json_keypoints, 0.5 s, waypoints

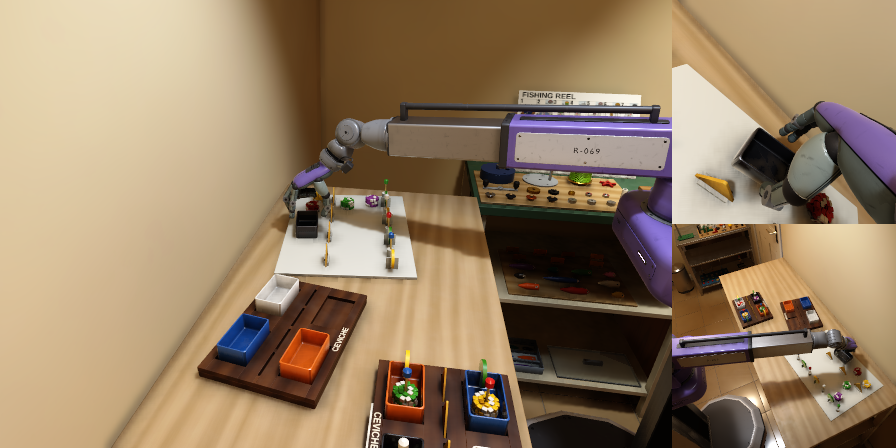R 842 -103 62, 0 0 -100, 97 25 0, 66, tips 15 7 122, 24 88 123, 6 88 123, -8 32 78, -18 32 70. Base. Camera 522 957 599, 20 -87 -46, -97 -23 1
{"arm": {"points": [841.7, -103.8, 182.2, 800.1, -114.0, 62.2, 883.1, -92.8, 62.2], "thumb": [15.0, 7.3, 122.2], "index": [23.9, 87.9, 122.9], "middle": [6.1, 88.0, 122.7], "ring": [-8.2, 31.6, 78.1], "little": [-18.1, 32.0, 70.2]}, "base": [0.0, 0.0, 0.000]}

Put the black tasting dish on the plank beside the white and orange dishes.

{"arm": {"points": [843.2, -104.3, 159.9, 806.1, -113.2, 39.9, 879.9, -94.4, 39.9], "thumb": [15.0, 12.4, 122.2], "index": [23.8, 82.6, 122.9], "middle": [6.1, 83.0, 122.7], "ring": [-8.2, 31.3, 77.0], "little": [-17.5, 32.0, 70.3]}, "base": [0.0, -0.2, 0.000]}
